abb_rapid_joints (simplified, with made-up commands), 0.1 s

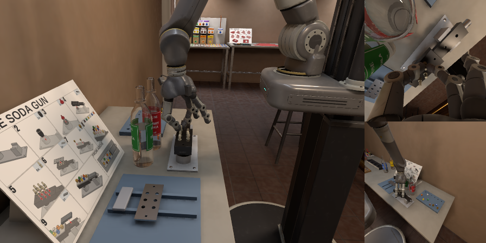R joints -19 26 1 128 -14 36 148, 433 120 117, -7 -6 -100, -69 -72 9, 1, tips 0 -12 174, 30 96 176, 0 12 177, -30 98 175. Torso joints 761. Base. Camera 298 879 451, 15 -91 -39, -98 -17 2
MoveAbsJ [-18.7,26.1,0.8,127.5,-14.2,36.4,148.2], v10, fine, tool0;
g_MoveTo 0.8;
Set_thumb [0.0,-12.2,174.5];
Set_index [30.3,95.6,175.7];
Set_middle [0.0,12.0,176.9];
Set_ring [-30.3,98.5,175.1];
Set_torso [761.3];
Set_base [0.0,0.0,0.0];

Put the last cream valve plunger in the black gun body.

MoveAbsJ [-18.9,27.4,0.6,127.5,-13.9,35.0,148.7], v60, fine, tool0;
g_MoveTo 0.0;
Set_thumb [0.0,2.3,167.9];
Set_index [30.3,95.3,175.9];
Set_middle [0.0,-11.3,166.1];
Set_ring [-30.3,98.1,175.3];
Set_base [0.2,0.0,0.0];
